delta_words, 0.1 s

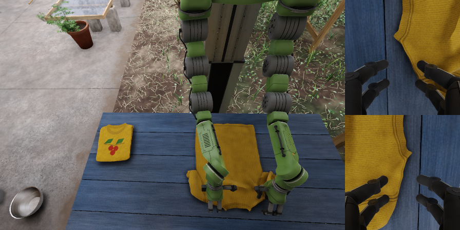R 135 896 106, 5 95 -30, -4 -30 -95, 46, tips 18 -31 146, 18 31 146, -18 32 146, -18 -32 146. L 368 895 93, -8 95 -30, 5 30 95, 46, tips 19 31 147, 18 -31 147, -18 -31 147, -18 31 147. Base. Camera 1750, -5 83 55, 100 6 0

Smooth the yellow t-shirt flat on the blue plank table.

R up 10 near 3 tipnear 1 close 1t500500500i500500500m500500500r500499500 L up 9 near 3 tipnear 1t500500500i500500500m500500500r500500500
